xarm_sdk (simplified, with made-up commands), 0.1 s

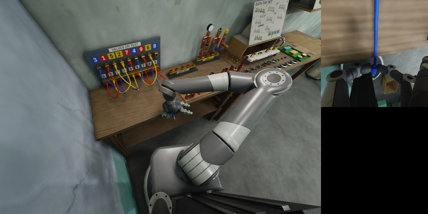R 404 10 -15, -3 -19 -98, 12 -98 18, 11, tips 0 -19 159, 30 125 157, 0 15 161, -30 121 161. Base. Camera 11 148 692, 56 -6 -83, -11 -99 0
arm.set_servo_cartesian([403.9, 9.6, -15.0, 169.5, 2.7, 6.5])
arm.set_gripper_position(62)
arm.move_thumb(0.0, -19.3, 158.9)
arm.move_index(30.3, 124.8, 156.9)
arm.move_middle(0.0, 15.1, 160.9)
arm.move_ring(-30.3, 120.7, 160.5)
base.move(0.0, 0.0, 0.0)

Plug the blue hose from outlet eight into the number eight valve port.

arm.set_servo_cartesian([403.9, 9.6, -9.6, 169.5, 2.7, 6.5])
arm.set_gripper_position(0)
arm.move_thumb(0.0, -11.4, 152.7)
arm.move_index(30.3, 118.8, 161.4)
arm.move_middle(0.0, 0.6, 151.3)
arm.move_ring(-30.3, 119.2, 161.5)
base.move(0.2, 0.0, 0.0)
